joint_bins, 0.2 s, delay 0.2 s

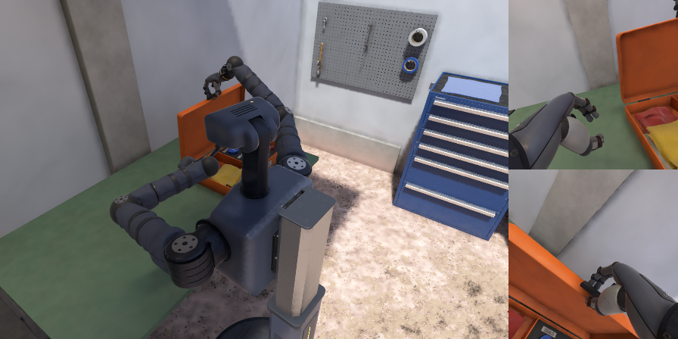R joints 99 50 -62 52 72 -73 -9, 698 -491 1168, 18 -10 -98, 98 10 17, 19, tips 15 40 124, 24 74 125, 6 74 125, -10 40 66, -21 39 59. L joints 81 -2 -87 102 23 -95 117, 515 -170 992, 35 -37 -86, -93 -24 -28, 30, tips 15 -24 124, 24 -69 125, 7 -70 125, -10 -40 66, -21 -39 59. Torso joints 651. Base. Camera -388 546 1803, 51 -63 -58, -77 -63 1

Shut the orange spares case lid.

128 128 128 128 128 128 128 10 129 137 125 127 123 127 128 123 127 128 128 126 128 128 126 128 128 128 128 128 128 128 81 128 128 128 128 128 128 128 128 128 128 128 128 128 128 128 128 128 128 128
